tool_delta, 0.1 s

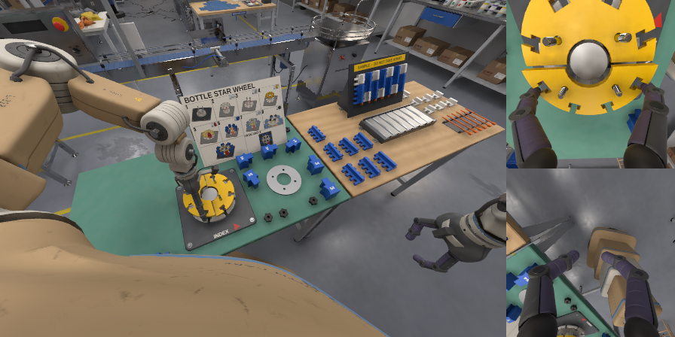R 416 470 87, 0 100 0, -15 1 -99, 34, tips 0 -25 146, 0 25 146. L -189 533 261, -3 100 -2, 38 -1 -92, 126, tips 0 84 140, 0 -84 140. Base. Head 17 54. Camera 622, 0 81 58, 100 0 0

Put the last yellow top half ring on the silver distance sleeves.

R500500500500500500499t500500500i500500500 L500500510500500500500t500491504i500513506 B500500500
